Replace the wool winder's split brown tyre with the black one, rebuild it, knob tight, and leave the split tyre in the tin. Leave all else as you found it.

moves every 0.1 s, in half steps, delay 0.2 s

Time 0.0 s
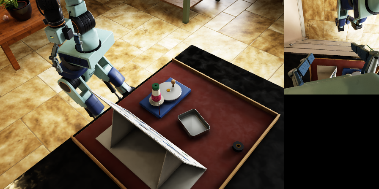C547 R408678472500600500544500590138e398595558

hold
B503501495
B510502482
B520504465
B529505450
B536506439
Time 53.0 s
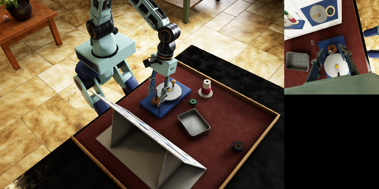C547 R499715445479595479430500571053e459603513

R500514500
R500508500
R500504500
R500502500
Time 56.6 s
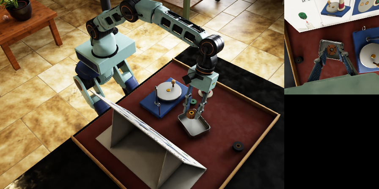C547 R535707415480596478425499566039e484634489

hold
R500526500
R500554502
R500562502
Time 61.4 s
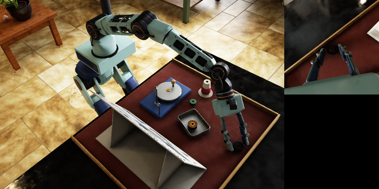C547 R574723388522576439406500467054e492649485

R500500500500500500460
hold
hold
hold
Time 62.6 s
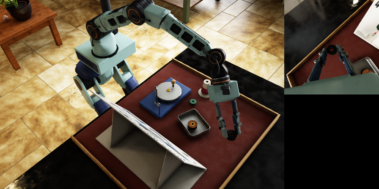C547 R561707398511575435401501484038e487630496

R428462558500536502500
R426464557502538502500
R426468557502538502500
R430470556500538502500
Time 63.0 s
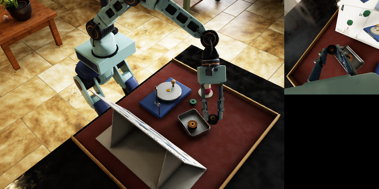C547 R547699410496575435400501507038e483618507

R428470556500538502500
R426472557502538502500
R424474557502538502500
R424476559502538502500
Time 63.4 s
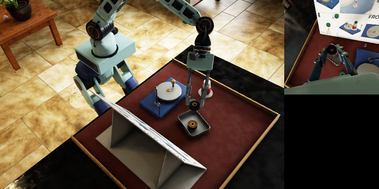C547 R531692422479576438406501534038e478612515

R421478561501536504500
R419482562501534504500
R421490559502530502500
R428498554502526502500
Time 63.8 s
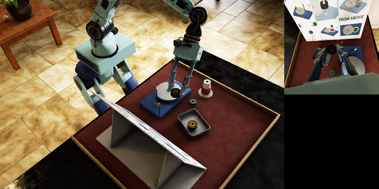C547 R515687435463576446418501557038e471606522

R446508541500520502500
R467518524500512502500
R485514510502506502500
hold
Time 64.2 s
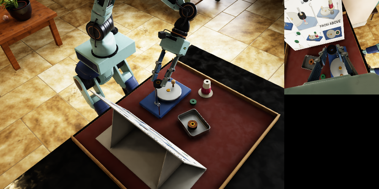C547 R501688445455576453428501570038e466602525

R500500500
hold
R500502500
R500510500
R500520502
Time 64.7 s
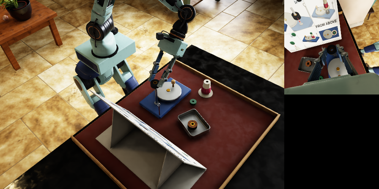C547 R500689446454576454429500571038e466603525

R500526502
R500526500
R500526500
R500528500500500498500
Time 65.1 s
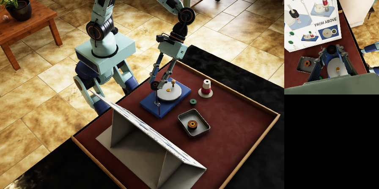C547 R500694446453576454429500571038e468603524

R500540498
R498550498e524512498
R498566498e532518495
R498570498e533520489
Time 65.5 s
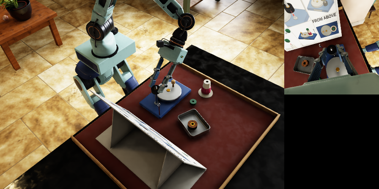C547 R500702446454576454429500571038e471605523

R498558498
R498540498500500500500
R498528498
R498520498
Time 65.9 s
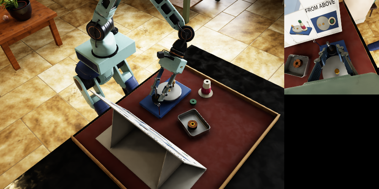C547 R500714446454576454429500571038e477609521

R498512498
R498506498500500500515
R498506498500500500514
hold
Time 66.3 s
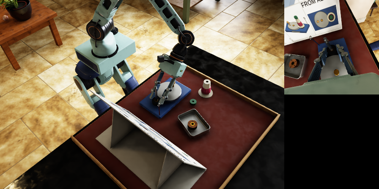C547 R500717446454576454429500571039e478610521

hold
hold
hold
R500480500
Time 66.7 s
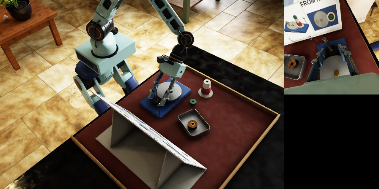C547 R500718446454576454429500571052e478610521

R500458500
R500434500
R500416500
R500410500
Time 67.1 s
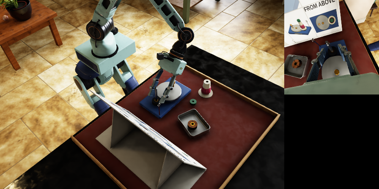C547 R500709446454576454429500571052e474607522

R502420500
R512442502502500498500
R528464508505500495500
R555484513513502490500
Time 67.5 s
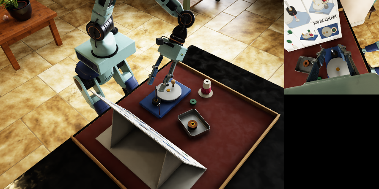C547 R501693446455577454429501571052e467603525

R578500520517502483500
R589510522523500478500
R587512522524500476500
R584512519524500474500
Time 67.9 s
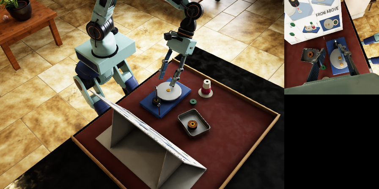C547 R516691450464587465430500571052e471606522

R584514519524500474500
R582516521524498474500
R582518521524498474500
R587520522524500474500
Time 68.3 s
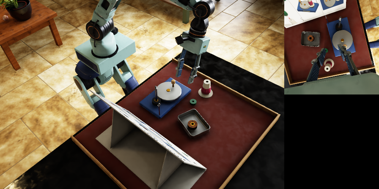C547 R537695455484597484430500571052e476610516

R586522520522500476500
R574518516517500483500
R555514513512500488500
R530508509
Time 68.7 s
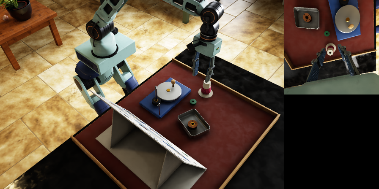C547 R553698459497600498430499571052e482617509

R509502503501500496500
hold
hold
R500526500500500500496
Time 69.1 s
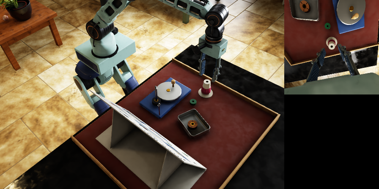C547 R556699460500600500430500571052e483618508

R500548500
R502554500
R500542500
R500528500
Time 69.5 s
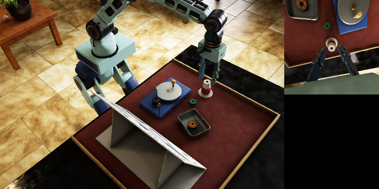C547 R556708460500600500430500571048e484619507

R500518500
R500510500
hold
hold
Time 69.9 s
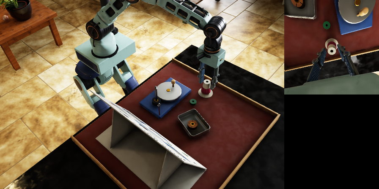C547 R556712460500600500429500571048e484620506

R500500500500500500460
R500500500500500500460
R500500500500500500460
R500500500500500500463
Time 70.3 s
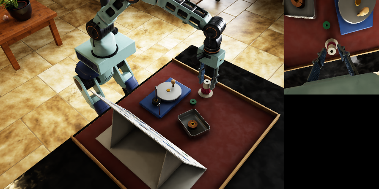C547 R556712460500600500429500571032e484620506

hold
hold
hold
hold
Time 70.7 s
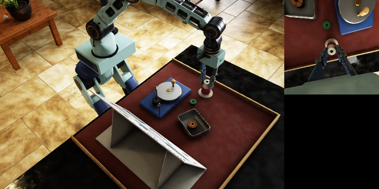C547 R556712460500600500429500571031e484620506

R496478499
R489452498
R470434491
R447428486
R430430481
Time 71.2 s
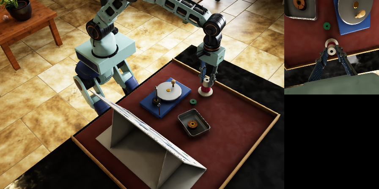C547 R553703459500600500429500571031e481617508

R422434478
R417442477
R415446475
R413450476
